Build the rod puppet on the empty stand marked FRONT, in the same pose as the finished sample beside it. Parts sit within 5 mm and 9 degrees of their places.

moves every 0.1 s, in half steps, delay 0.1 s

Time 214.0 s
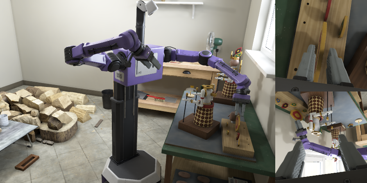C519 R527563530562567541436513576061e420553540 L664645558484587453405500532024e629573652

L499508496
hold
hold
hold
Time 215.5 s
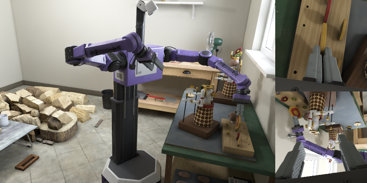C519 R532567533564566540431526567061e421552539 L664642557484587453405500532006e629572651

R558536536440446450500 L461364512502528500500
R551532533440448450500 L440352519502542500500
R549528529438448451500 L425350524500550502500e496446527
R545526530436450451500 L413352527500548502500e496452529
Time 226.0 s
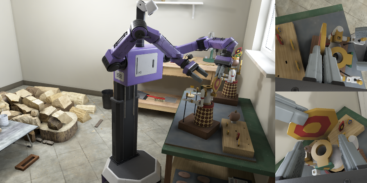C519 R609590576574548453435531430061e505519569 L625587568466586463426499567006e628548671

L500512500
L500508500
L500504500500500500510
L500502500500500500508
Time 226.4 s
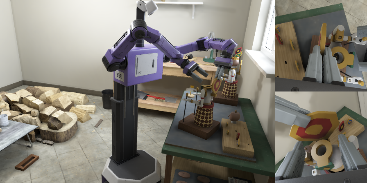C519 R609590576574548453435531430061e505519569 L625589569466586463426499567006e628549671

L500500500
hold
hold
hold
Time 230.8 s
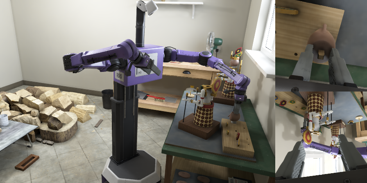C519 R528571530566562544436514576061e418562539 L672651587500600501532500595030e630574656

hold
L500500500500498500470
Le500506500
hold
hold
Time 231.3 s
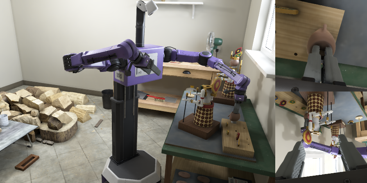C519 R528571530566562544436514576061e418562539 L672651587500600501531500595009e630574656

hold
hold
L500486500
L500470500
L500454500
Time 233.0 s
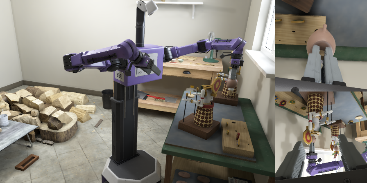C519 R528571531566562544436514576061e418562539 L660592597501600499545500589009e629553673

L396376508502522498500e478442513
L384388493502522498500e476440500
L376400480502522500500e472438486
L370420459500520500500e471440468
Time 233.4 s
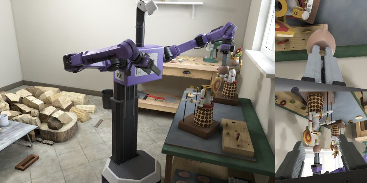C519 R528571531566562544436514576061e418562539 L645573598502600499555500583009e626544677

L371444439500518500500e470446448
L387478420500514500500e475462431
L412510412500512500500e482482424
L446540425
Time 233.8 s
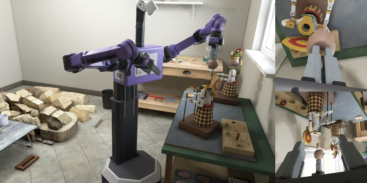C519 R527571531566562544436514576061e418562539 L621562587503600499565499576009e621534669

L476558447498506500500
L492560473
L499550490
L500530500
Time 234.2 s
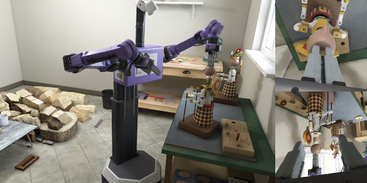C519 R528571530566562544436514576061e418562539 L616571578503600499567499574009e621536661

hold
hold
hold
hold
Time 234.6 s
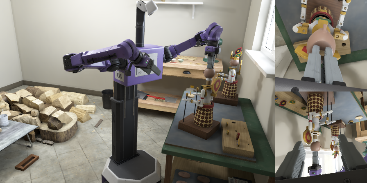C519 R527571530566562544436514576061e418562539 L616574578503600498567499574009e622537661

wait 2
L504504497503498504500
L506510497505498505500
L506516497
L504518497
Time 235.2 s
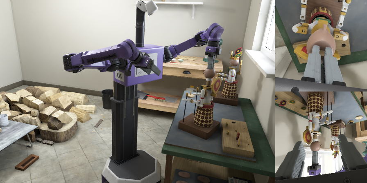C519 R527571531566562544436514576061e418562539 L616574578502600499567499574009e622538660

L500518500e508514499
L498516500
hold
L500504500
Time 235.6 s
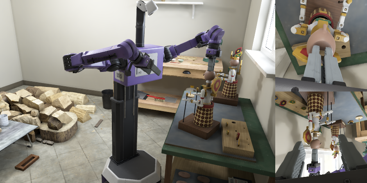C519 R528571530566562544436514576061e418562539 L617578578501600501567499574009e623540660

hold
hold
L500514502
L500528502
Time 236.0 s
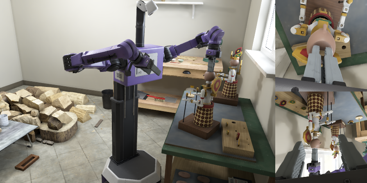C519 R528571530566562544436514576061e418562539 L617579578501600500567499574009e623540660

L500534500
L500528500
L500516500
L500506500500500500513
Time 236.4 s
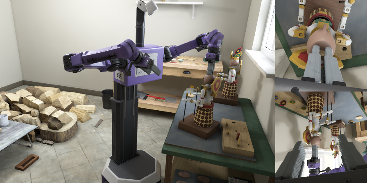C519 R528571530566562544436514576061e418562539 L617584578501600500567499574009e624542660

hold
hold
hold
hold
hold
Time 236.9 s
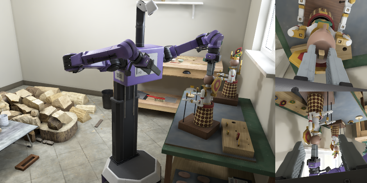C519 R528571530566562544436514576061e418562539 L617584578500600501567499575022e624542660

L498476500
L498454502
L501434508500498500500e488476502
L505434519500494500540
L512456551500486500540
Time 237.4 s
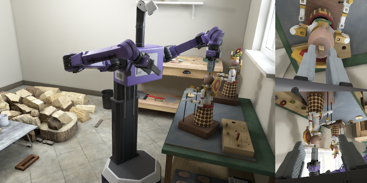C519 R528571530566562544436514576061e418562539 L617578578500600501566499575022e623539660

L521486584500478498540
L530520617498464498532
L535540638498452498500e517546637
L537556650498438498500e510566646
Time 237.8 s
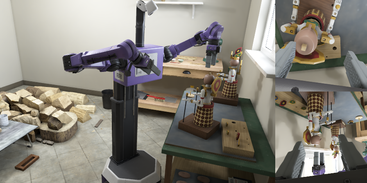C519 R527571530566561544436514576061e418562539 L620574590502600500557499582094e624538672

L537562650497428496500e500582646
L535566649497418496500e488598637
L534568645497412496500
L533568641495408497500
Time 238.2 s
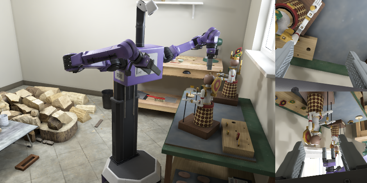C519 R528571531566562544436514576061e418562539 L627583616504600498520501598094e624552698

L532566633495408497500
L528560617493414497500e447624579
L525554599495424497500e440590572
L524548593495428497500e427546576
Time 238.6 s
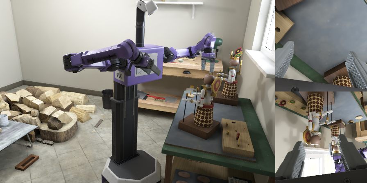C519 R528571531566562544436514576061e418562539 L632595639507600496467506594094e617576716

L525550601493422497500e407518583
L529554611491412497500e390504587
L530558619490406498500e377494585
L532558621489406496500e374482574
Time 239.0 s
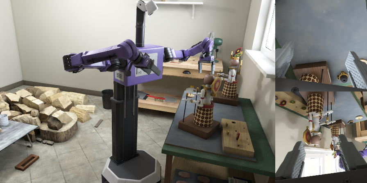C519 R527571530566562544436514576061e418562539 L636604656510599495428510569094e602582730

L532560619487406496500e372468562
L532558617487406496500e378448549
L530562619486406498500e390428533
L530564621484408498500e402400519
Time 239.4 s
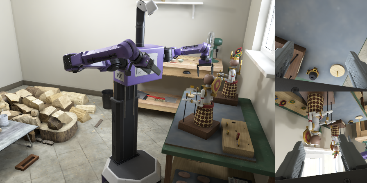C519 R528571531566562544436514576061e418562539 L641613674514599495404515525094e581578742

L533568624482408499500e423376501
L536570628482408499500e451364485
L538572632480408499500e482378474
L539576636479412497500e511398468
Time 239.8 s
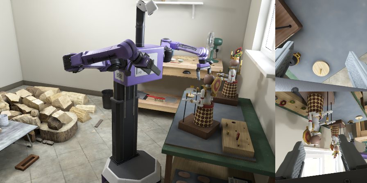C519 R527571531566562544436514576061e418562539 L647626698517598493409514461094e566558743

L539582638479418497500e538426468
L539586638482424499500e560452471
L541592635484434500500e577482476
L539596626486442500500e588510481
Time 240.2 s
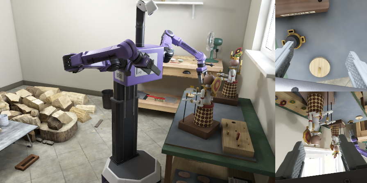C519 R527571530566562544436514576061e418562539 L654640721522597492439507421094e571544738

L538600603490456500500e589532485
L534598576494470499500e577548490
L526584541496484499500
L516566514
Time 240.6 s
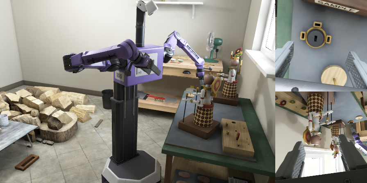C519 R528571531566562544436514576061e418562539 L660654739524597491463501407094e585547735

L510540497
L503518493
hold
hold
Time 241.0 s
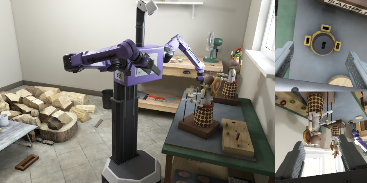C519 R528571531566562544436514576061e418562539 L663665743524597491468500405094e590553735

hold
hold
hold
L502504498
L507526495
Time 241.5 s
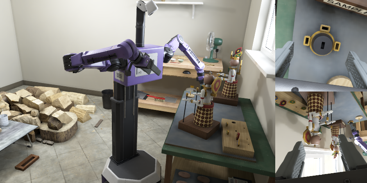C519 R528571531566562544436514576061e418562539 L663665742525597491467500405094e590553735

L513550490500502500500
L517564489
L517562491
L514550496
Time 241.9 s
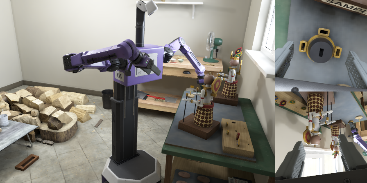C519 R527571531566562544436514576061e418562539 L665673741524597491467499406094e594558734

L508536497502500500500
L504520499
hold
hold
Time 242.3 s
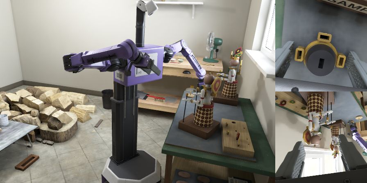C519 R527571531566562544436514576061e418562539 L667679740524597491466500406094e598563733

L500500500
hold
L500500500500500500460
L500500500500500500460
L500500500500500500460
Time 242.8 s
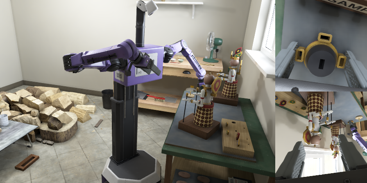C519 R527571531566562544436514576061e418562539 L667679740524597492466500406081e599563733

L500500500500500500490
L500500500500500500490
L500500500500500500490
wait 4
L500474500
L496448499
L481422495
L467410485
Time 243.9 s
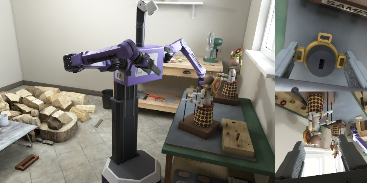C519 R528571531566562544436514576061e418562539 L667676740524597492467500406081e597561733

L462404475496502499500
L466402463491504497500
L482400432480512491500
L495398398470522486500
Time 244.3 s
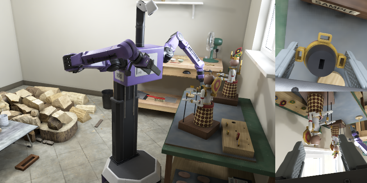C519 R527571531566562544436514576061e418562539 L660658736526596489466499406081e589547734

L502402364459532480500
L501408344452540479500
L497420331450548477500
L493428323448556476500
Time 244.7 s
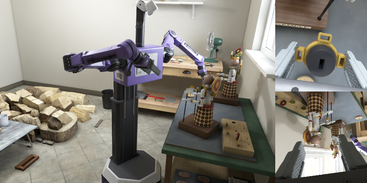C519 R527571531566562544436514576061e418562539 L660641713531587463448483417081e575545738

L491434321448564476500
L489436320450568475500e510602523
L487436322453572473500e538596510
L483434323455574470500e557588500
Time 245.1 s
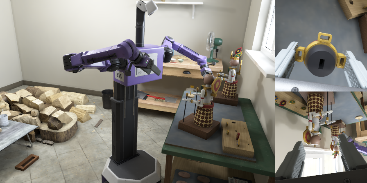C519 R527571531566562544436514576061e418562539 L658630682522567429419472449081e572558742

L478430327459578468500e577572486
Re500500500 L474426330462580465500e593568472
L469422337468584462500e603560460
L465420346472584460500
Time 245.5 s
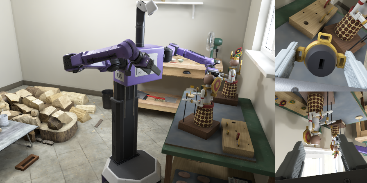C519 R527571531566562544436514576061e418562539 L655618653494546412401483498081e583571741

L460418356475584457500
L457418365479584455500
L455420375485586454500
L452420384489584451500
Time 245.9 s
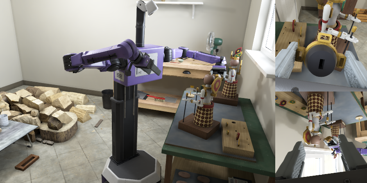C519 R528571531566562544436514576061e418562539 L649606631464540416410508542081e603576730

L452422394494582448500
L451424402498580446500
L452426410502580445500
L453428416507580442500
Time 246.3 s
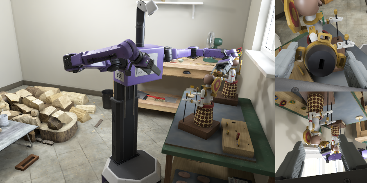C519 R528571531566562544436514576061e418562539 L640591610439554442454535582081e621572711

L451428418511578442500
L450430423515576439500
L444434424519574438500
L440438426521572440500e487414348
